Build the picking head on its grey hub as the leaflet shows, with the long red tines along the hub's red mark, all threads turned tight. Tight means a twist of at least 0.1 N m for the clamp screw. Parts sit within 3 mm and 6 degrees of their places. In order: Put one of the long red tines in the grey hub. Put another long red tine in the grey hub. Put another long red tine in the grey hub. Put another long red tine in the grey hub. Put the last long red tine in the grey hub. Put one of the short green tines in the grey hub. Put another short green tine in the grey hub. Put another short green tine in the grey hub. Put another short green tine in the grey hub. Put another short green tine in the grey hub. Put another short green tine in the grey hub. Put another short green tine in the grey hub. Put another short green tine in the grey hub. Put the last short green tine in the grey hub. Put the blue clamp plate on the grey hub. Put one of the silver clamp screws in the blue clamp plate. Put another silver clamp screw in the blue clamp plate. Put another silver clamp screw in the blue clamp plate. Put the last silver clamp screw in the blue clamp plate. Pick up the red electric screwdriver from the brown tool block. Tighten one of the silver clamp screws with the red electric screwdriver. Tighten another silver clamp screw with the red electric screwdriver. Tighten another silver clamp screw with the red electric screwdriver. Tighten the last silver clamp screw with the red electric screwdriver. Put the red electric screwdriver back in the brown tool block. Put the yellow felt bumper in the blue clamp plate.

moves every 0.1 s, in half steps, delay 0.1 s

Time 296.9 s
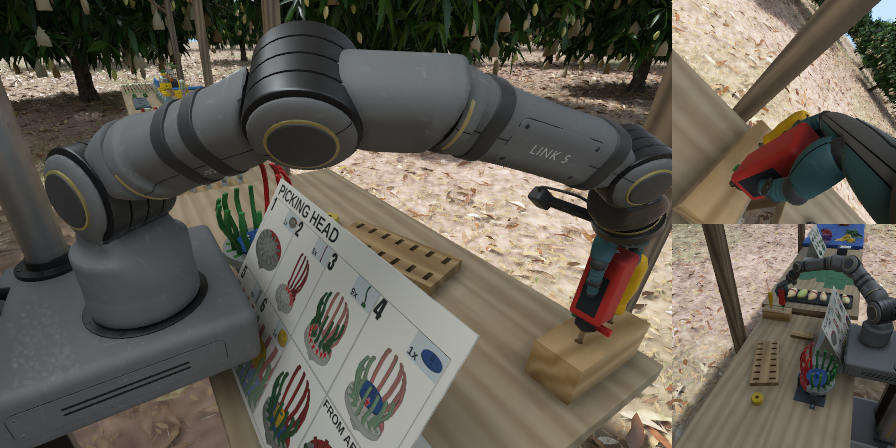C528 R593574351500600501586500551036t513515604i521563605m505563605e495511324

R500392498
R498394500500498500500
R485418514500494500500
R469444533500488500500
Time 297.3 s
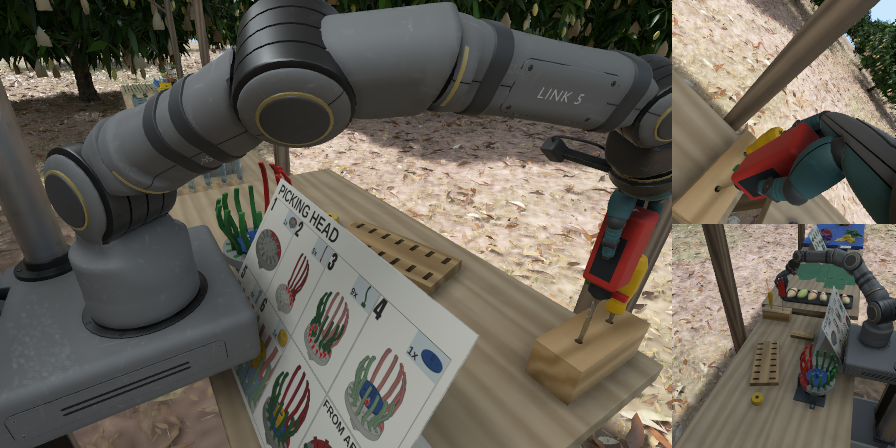C528 R592557351500600501586500552036t513515605i521563605m505563605e493506326

R446464557500482500500
R435470570501480498500
R438474567501484498500
R455478551
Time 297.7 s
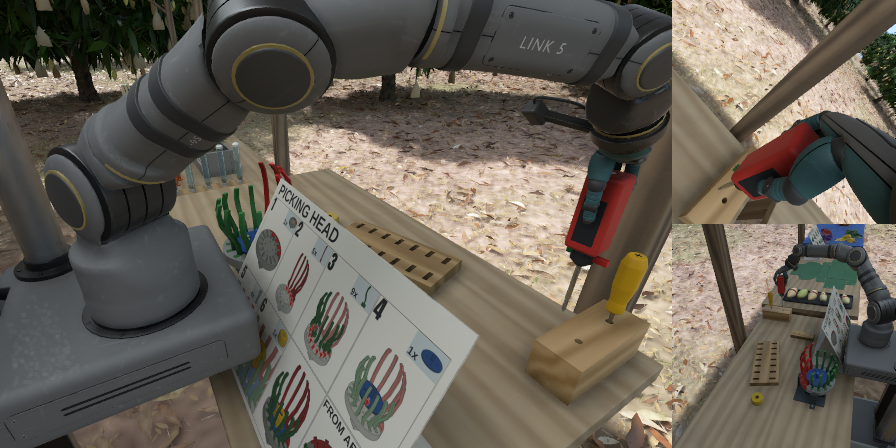C528 R584550361501600501580499560036t513515605i521563605m505563605e487497325

R476486527
R491492513500498502500
hold
hold
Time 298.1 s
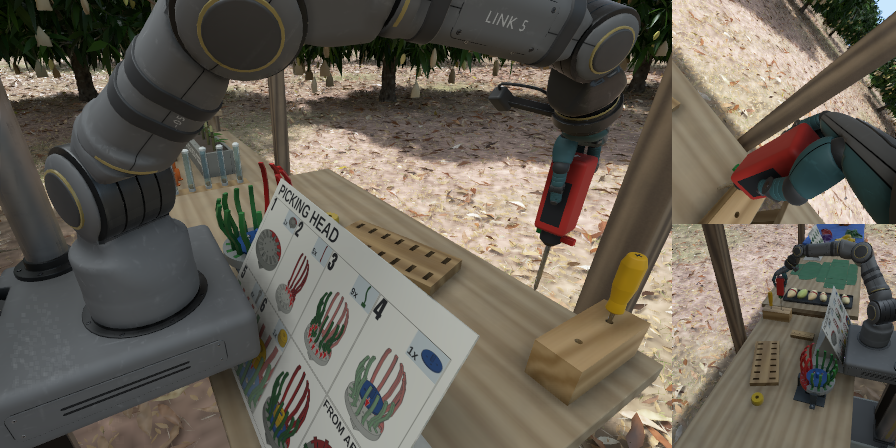C528 R579548365501600501578499562036t513515605i521563605m505563605e485495326

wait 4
R500496498
hold
hold
B498502500
